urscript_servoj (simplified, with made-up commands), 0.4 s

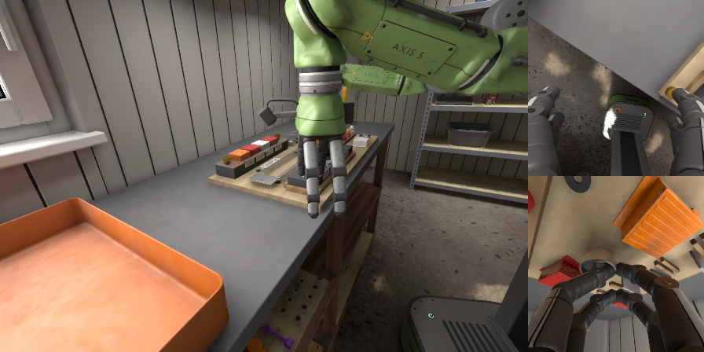R joints 15 15 15 70 122 99 118, 571 -443 910, 15 -51 -85, 96 28 0, 0, tips 18 -6 146, 18 6 146, -18 5 146, -18 -5 146. L joints 2 33 3 76 122 145 -142, 599 217 968, -1 0 -100, 14 -99 0, 126, tips 18 74 147, 18 -74 147, -18 -74 147, -18 74 147. Torso joints 813. Base. Camera 614 591 1152, 18 -90 -40, -98 -17 -6
right: servoj([0.2536, 0.2601, 0.2610, 1.2185, 2.1327, 1.7321, 2.0655])
right: rq_move(255)
right: set_thumb([0.018, -0.006, 0.146])
right: set_index([0.018, 0.006, 0.146])
right: set_middle([-0.018, 0.005, 0.146])
right: set_ring([-0.018, -0.005, 0.146])
left: servoj([0.0376, 0.5806, 0.0449, 1.3177, 2.1296, 2.5346, -2.4764])
left: rq_move(0)
left: set_thumb([0.018, 0.074, 0.147])
left: set_index([0.018, -0.074, 0.147])
left: set_middle([-0.018, -0.074, 0.147])
left: set_ring([-0.018, 0.074, 0.147])
set_torso([0.813])
set_base([0.000, 0.000, 0.0000])

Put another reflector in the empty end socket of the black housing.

right: servoj([0.1550, 0.1546, 0.3857, 1.3586, 2.0297, 1.9438, 1.9153])
right: rq_move(254)
right: set_thumb([0.018, 0.006, 0.140])
right: set_index([0.018, -0.013, 0.136])
right: set_middle([-0.018, -0.015, 0.136])
right: set_ring([-0.018, 0.014, 0.136])
